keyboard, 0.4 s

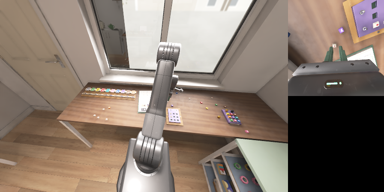R 241 682 656, 0 100 -1, -42 0 -91, 19. Base. Camera 739, 0 70 71, 100 0 0

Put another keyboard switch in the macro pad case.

> d1 f8 w5 e1
